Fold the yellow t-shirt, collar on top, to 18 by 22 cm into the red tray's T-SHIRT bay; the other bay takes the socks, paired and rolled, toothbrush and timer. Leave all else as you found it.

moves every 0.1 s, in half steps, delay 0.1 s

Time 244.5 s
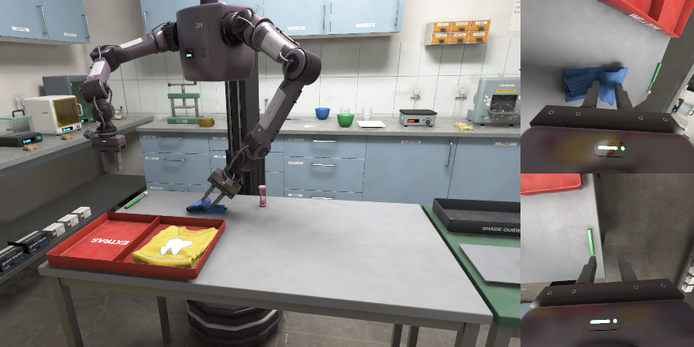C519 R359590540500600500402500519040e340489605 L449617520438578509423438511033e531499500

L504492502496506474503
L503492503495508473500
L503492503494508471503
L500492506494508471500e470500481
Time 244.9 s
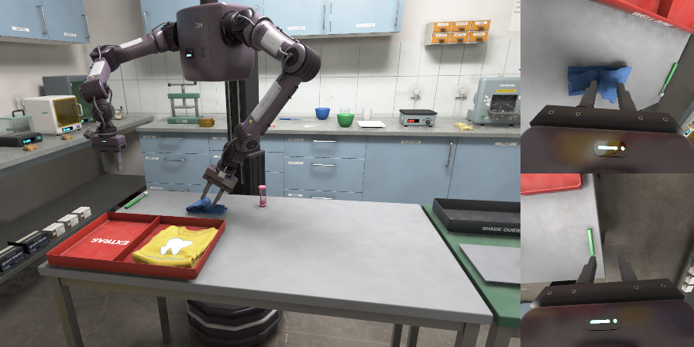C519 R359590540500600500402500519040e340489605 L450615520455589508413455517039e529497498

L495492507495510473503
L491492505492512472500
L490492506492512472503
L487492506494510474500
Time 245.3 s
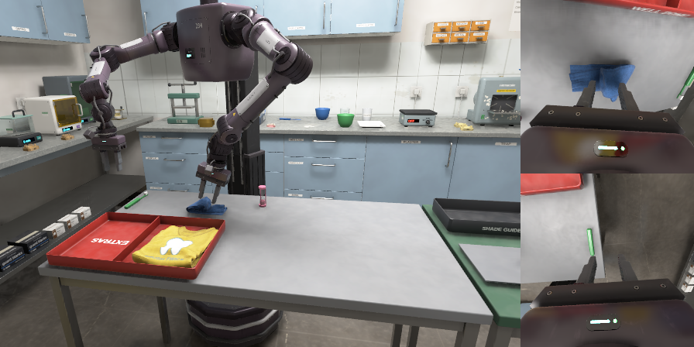C519 R359590540500600500402500519040e340489605 L448614521476597506407475526045e520499494

L488494505493510477503
L492496506494508481500
L494496505495504488500
L498496504498502494500
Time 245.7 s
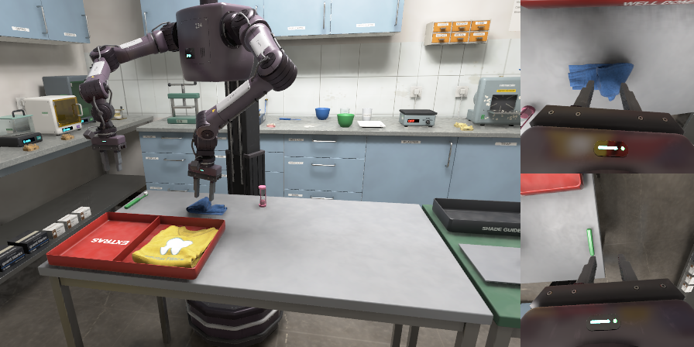C519 R359590540500600500402500519040e340489605 L446613521491600503406490533048e512502493

hold
hold
L501500502
L498500501500502500497
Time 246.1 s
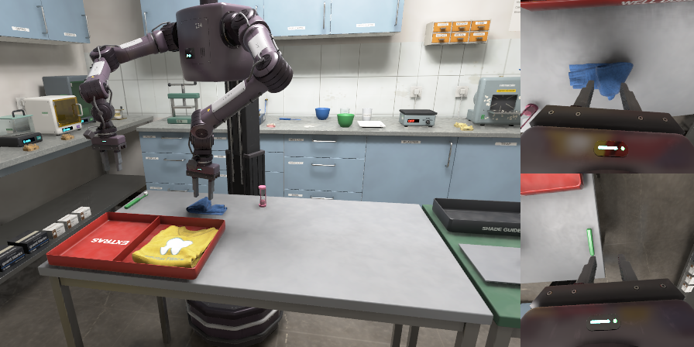C519 R359590541500600500402500519040e340489605 L446612522493600502406493534048e510503492

L491500505497506497500
L482500507495512491500
L477500510493518485500
L472502511491520484500
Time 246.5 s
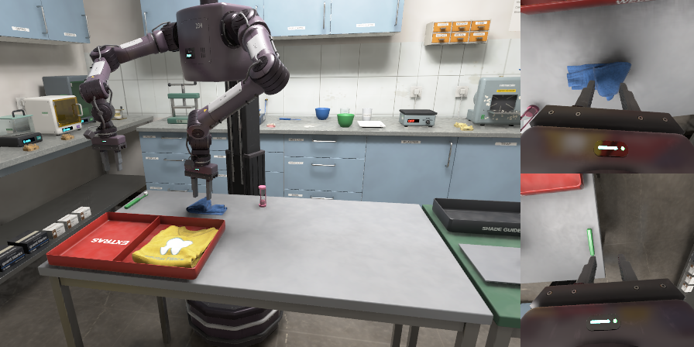C519 R359590540500600500402500519040e340489605 L443613522498600500408498540045e502506492

L469502510491520484500
L472502511491520484496e417516510
L479502510494518487500
L487504506494512490500
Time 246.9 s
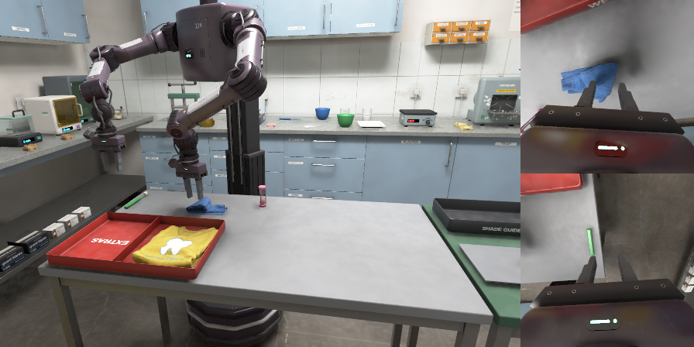C519 R359590541500600500402500519040e340489605 L437613524510599494416512554041e486510494

L494508502495508494500
L501510502497504497500
L504516502499502498500
L501520502499502498500
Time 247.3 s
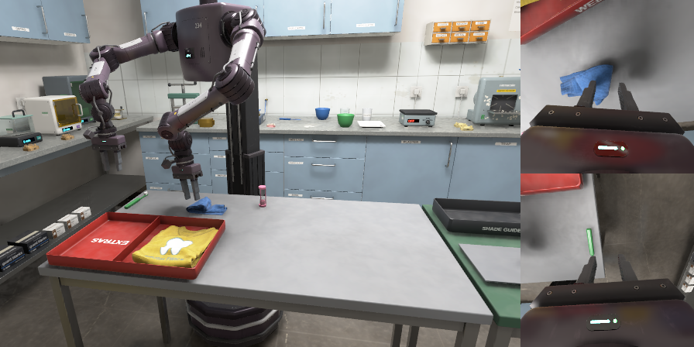C519 R359590541500600500402500519040e340489605 L435616524514599490420517557041e481512496

L501522502499502498500
L501522502499502498500
L501522502
L501520502500502500500
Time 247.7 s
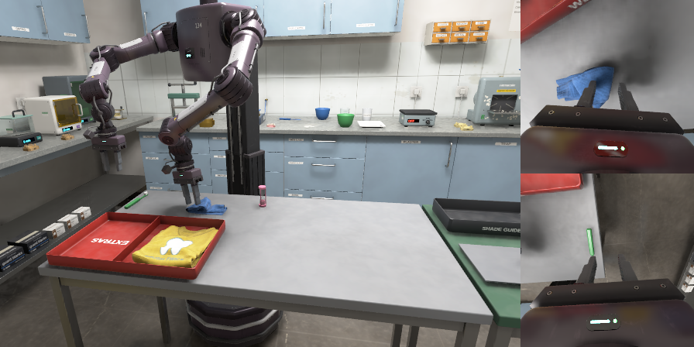C519 R359590541500600500402500519040e340489605 L435621524515598489421518559041e480514498

L501514502
L501510502
hold
hold
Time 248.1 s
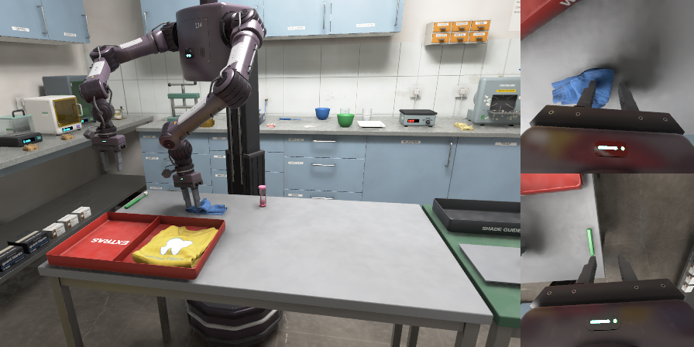C519 R359590541500600500402500519040e340489605 L435623525515598489422519559041e479515499

hold
hold
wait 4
L500504500498500501494
hold
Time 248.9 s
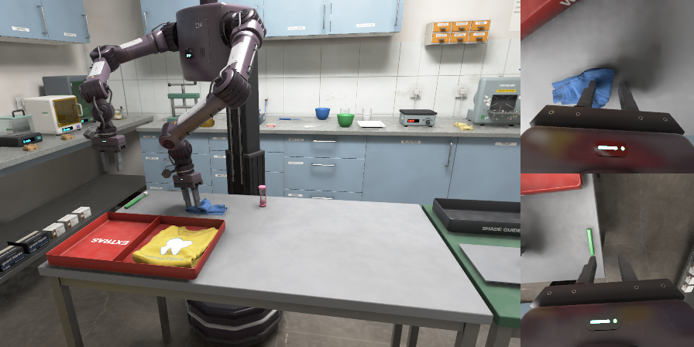C519 R359590541500600500402500519040e340489605 L435623524516598488422520559041e479515499

L501504502501500502500
hold
hold
hold
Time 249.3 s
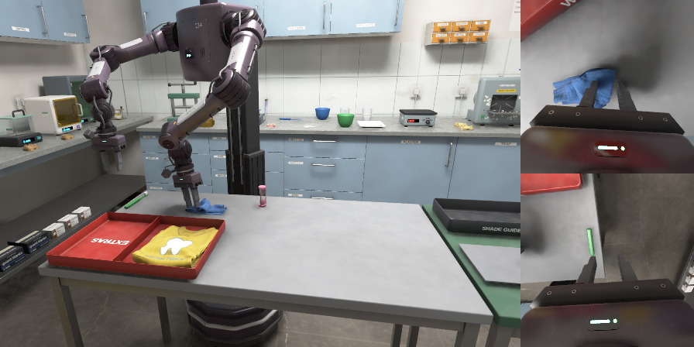C519 R359590541500600500402500519040e340489605 L435623524516598488422520559036e478515499

L501504502501500502494
L501506502500500500500
L501506502497498500491
L503504500497498500490
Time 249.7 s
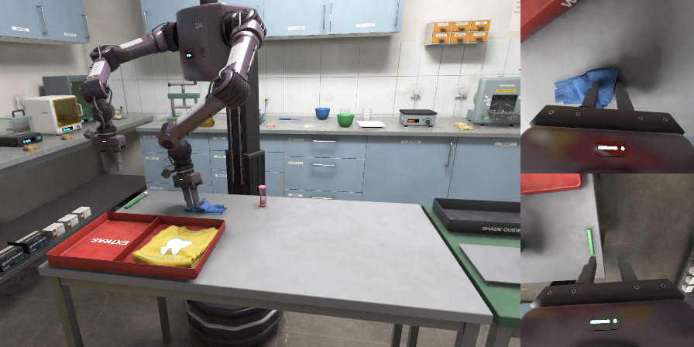C519 R359590541500600500402500519040e340489605 L436623524517598487422522559022e478515500

L503506500499500498496
L504506499499500498500
L506506500499500498493
L506506500499500498500
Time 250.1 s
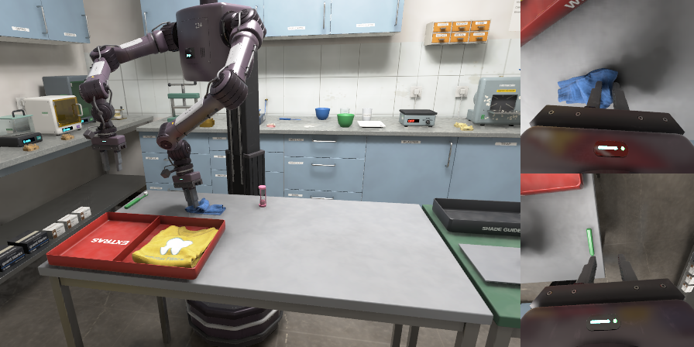C519 R359590541500600500402500519040e340489605 L436623524520597485423525559014e476516501

L506506500499500498493
L506506500499500498493
L507506499497500497500
L509506498497498497500
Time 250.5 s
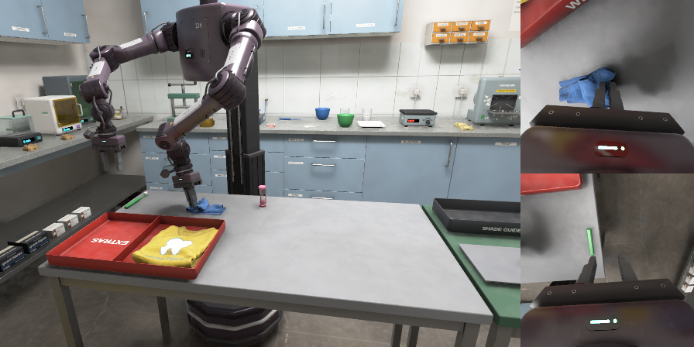C519 R359590541500600500402500519040e340489605 L436623523522596483424527558007e475516501

L509506498497498497500
hold
hold
hold
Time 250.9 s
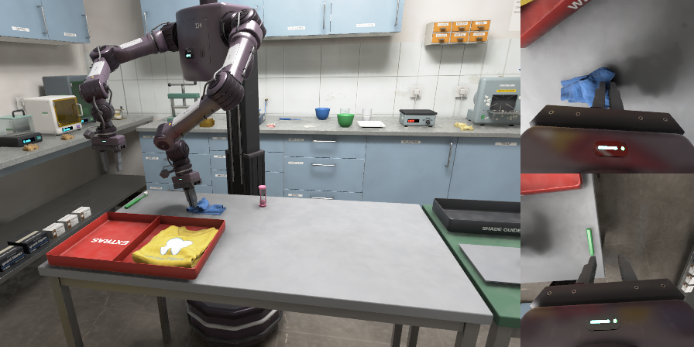C519 R359590541500600500402500519040e340489605 L436623523523596482424529557007e474517502

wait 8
L503502500
L498500501501500502500
L493498504
L488496505503500503500
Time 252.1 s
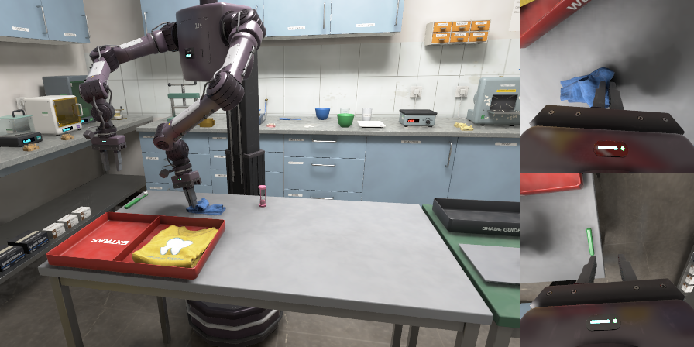C519 R359590541500600500402500519040e340489605 L435622524523596483424529558006e473517502

L485494507504500505500
L482494507504500507500
L480494507505500509500e496492493
L480494507505500509500
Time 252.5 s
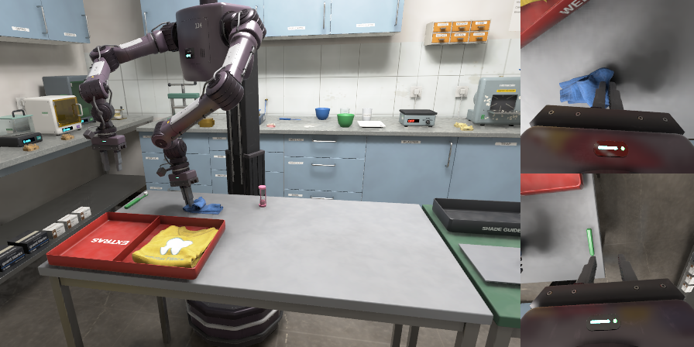C519 R359590541500600500402500519040e340489605 L431621525519597486422523559006e473516501

L485494507508500509500
L492492506509500511500
L497490503508498512500
L501488502509496513500
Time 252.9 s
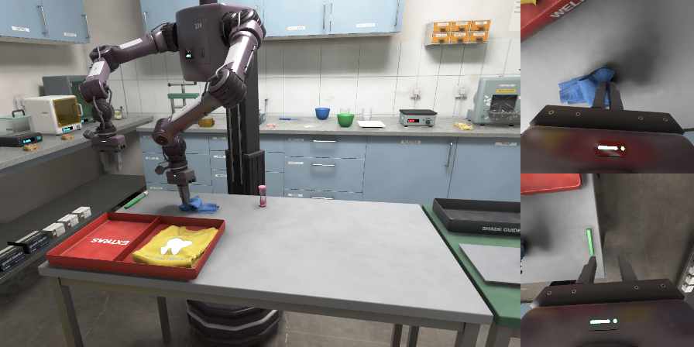C519 R359590541500600500402500519040e340489605 L429620526511599492421514559006e477514499

L506482500510496512500
L507480499509494513500
L506480500510492515500
L508482501510492515500
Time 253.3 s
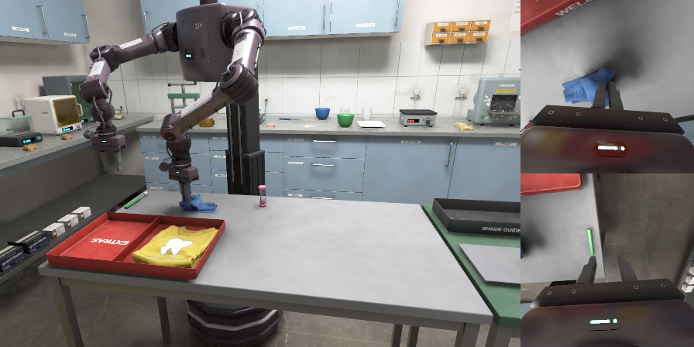C519 R359590541500600500402500519040e340489605 L429616526501600499417501556006e488511495

L512484498510492515490
L517486499510490518500
L521486497510486518500
L523488496510486518500
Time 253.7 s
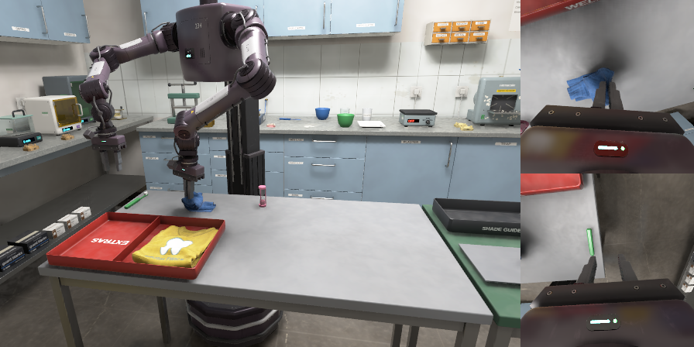C519 R359590541500600500402500519040e340489605 L433613525488599506414487549005e502506492

L526490496510486518500
L529494497510484518500
L527496495508484519500
L527498495508486519500e551476507
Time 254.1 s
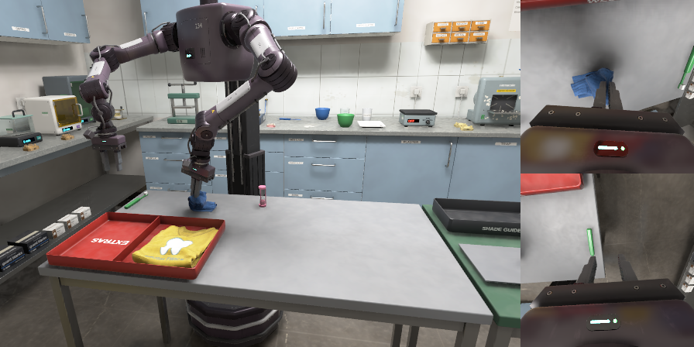C519 R359590541500600500402500519040e340489605 L439611523474596511412471537005e516501494

L527500495507486518500e546476508
L529502494506484519500e544480512
L529502497506484519500
L526502496506486519500
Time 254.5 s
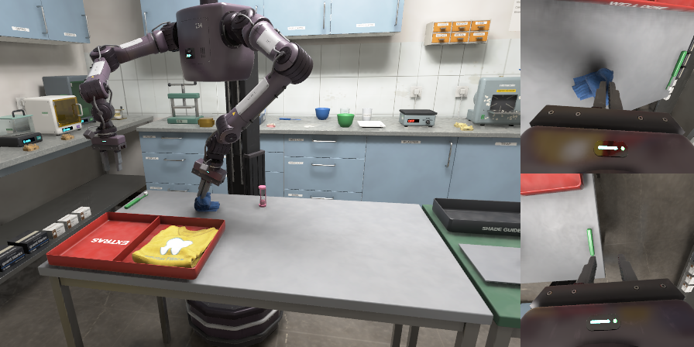C519 R359590540500600500402500519040e340489605 L445612522459591512413457525005e526497496

L526504496504486520500
L526506496504484520500
L525510495503484521500
L525512495503486521500
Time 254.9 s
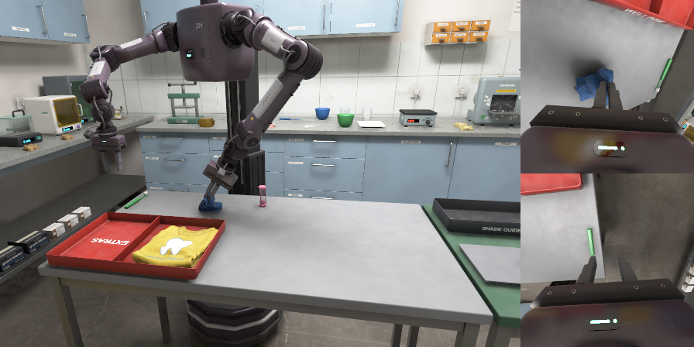C519 R359590540500600500402500519040e340489605 L450613520445583509418444514004e533495499

L521512497503488521500
L519512497503488519500
L514510498500490513500
L508506501499494508500
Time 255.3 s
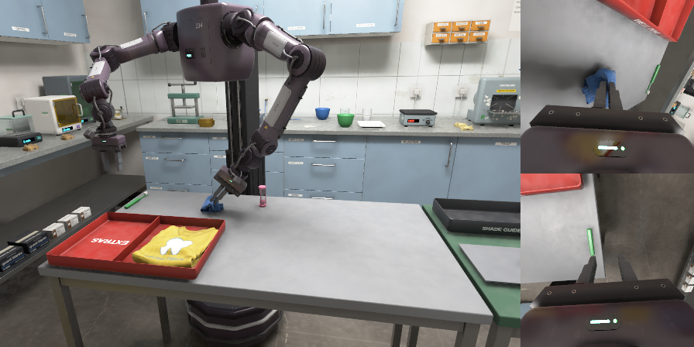C519 R359590540500600500402500519040e340489605 L455616519433574505426433506004e534498502

L504502502
hold
L501500502500500500500
hold
hold
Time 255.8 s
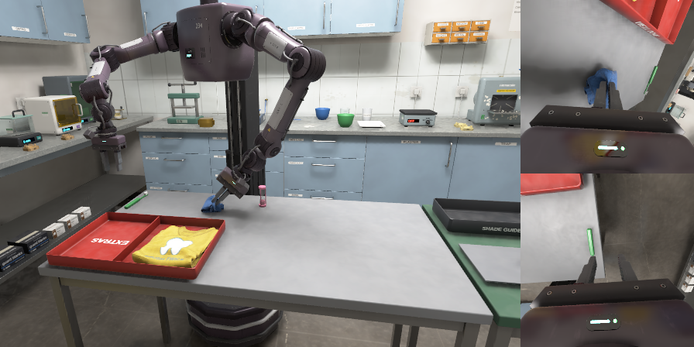C519 R359590540500600500402500519040e340489605 L455616519432573505427432505004e535498503

hold
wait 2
L503502503500498503500
L508506503501496504500
L511510504501494507500
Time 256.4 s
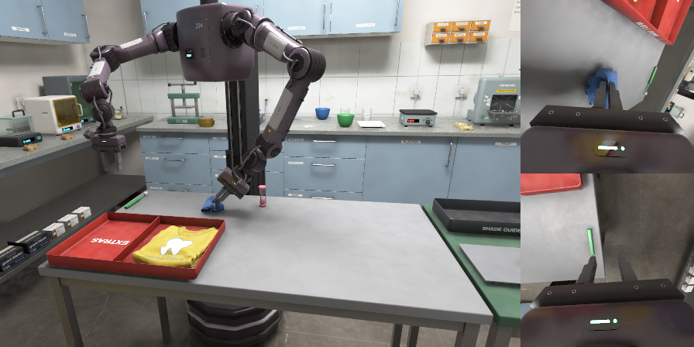C519 R359590540500600500402500519040e340489605 L456617519431572504428431504004e535499503

L511512507499494508500
L510510505501496507500
L508508503501496504500
hold
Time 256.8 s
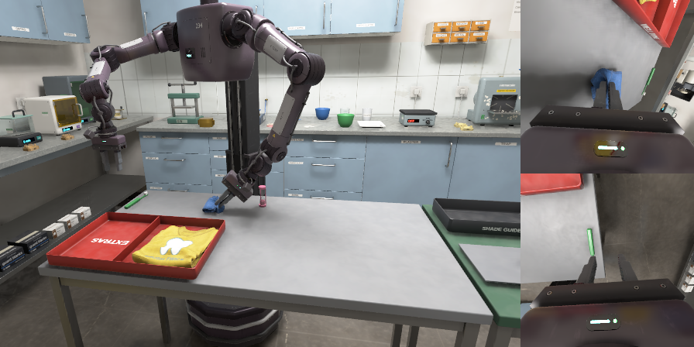C519 R359590541500600500402500519040e340489605 L458620520427568502432427501004e534502505

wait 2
L500498503500500500510
L498498501500500500514
L497496503
L497496503500500500518
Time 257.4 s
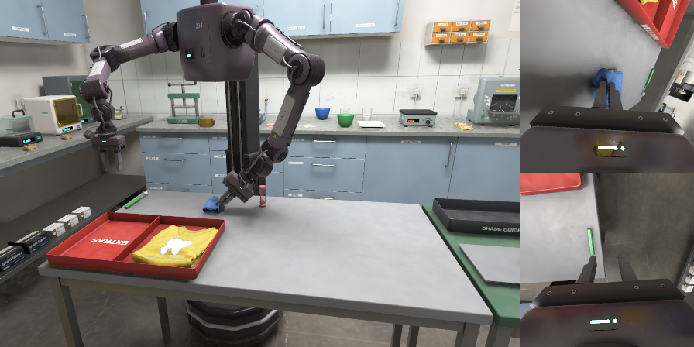C519 R359590540500600500402500519040e340489605 L458620520427568502432427501004e535502505

L498494501499500496500
L498492501499500493504
L500490503499500490500
L501490502500500487506
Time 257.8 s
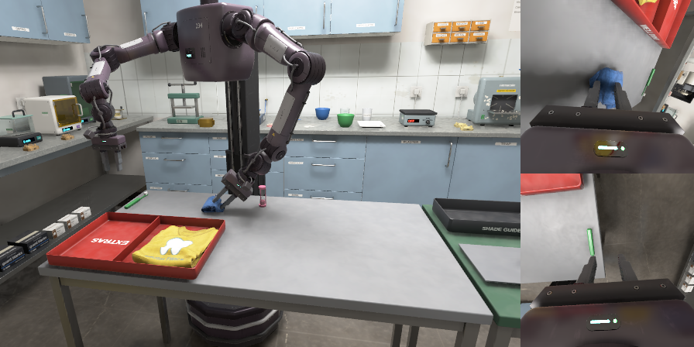C519 R359590540500600500402500519040e340489605 L458618520429571502429429501026e535500504

L500488503499500483500
L501488504499502480506
L500490503500502476500
L501490502499504472506
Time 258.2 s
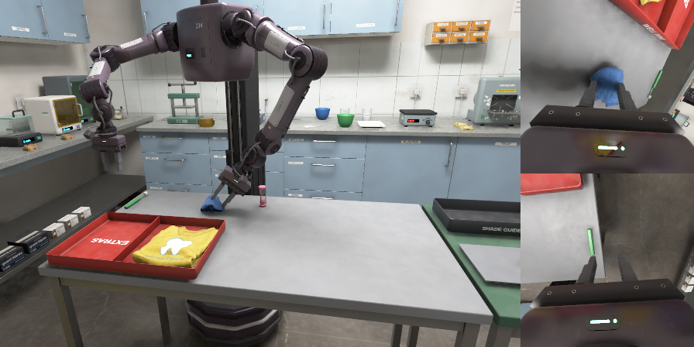C519 R359590540500600500402500519040e340489605 L458616520440580502420440502038e536496502

L503488503498504473500
L501488504498504473509
L498490504499506472500
L497490505498506470509
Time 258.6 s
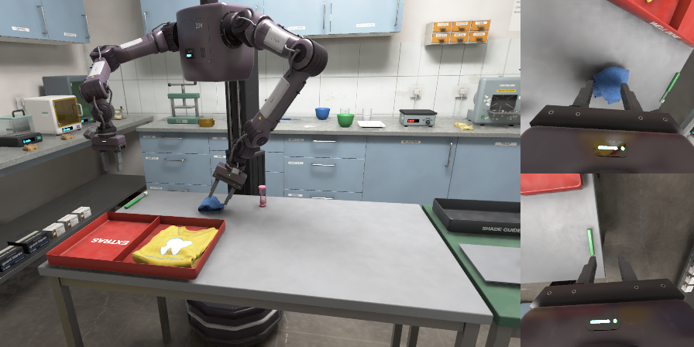C519 R359590540500600500402500519040e340489605 L458614520458591502409458505053e534493500

L494488505497508471500e466510482
L494488505498508470509
L494490505497508471500
L494492505496508474509
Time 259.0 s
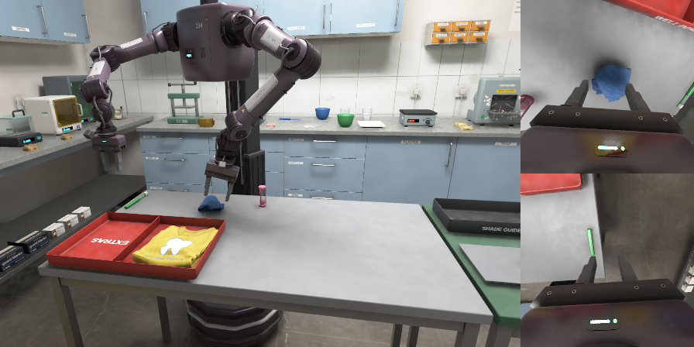C519 R359590540500600500402500519040e340489605 L457612521480598502403480511071e527496496

L495494504497506481500
L498494504500504487500
L501496504499502493500
hold
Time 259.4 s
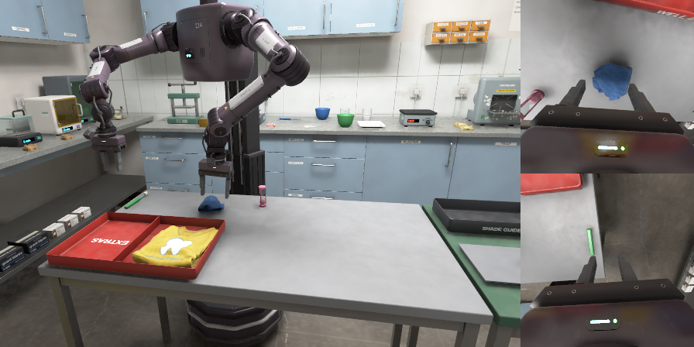C519 R359590540500600500402500519040e340489605 L456610521492600501401492515080e521499495

hold
hold
L497502505500500497510
L492506509500498497520
